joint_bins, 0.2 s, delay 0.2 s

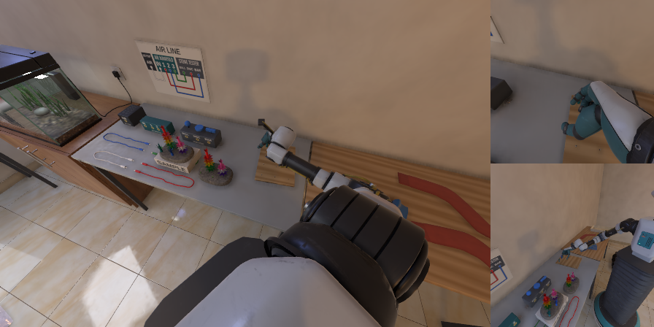R joints -10 50 102 15 -53 94, 464 -503 126, 46 24 -86, 46 -89 0, 26, tips 15 18 124, 15 76 126, 6 44 74, -10 40 66, -21 39 59. Torso joints 408. Base. Head -40 51. Camera 53 -54 705, 48 -40 -78, -64 -77 0

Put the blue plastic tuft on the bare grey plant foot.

124 134 107 128 140 141 70 128 128 128 128 128 128 128 128 128 128 128 128 128 128 128 128 128 128 128 128 128
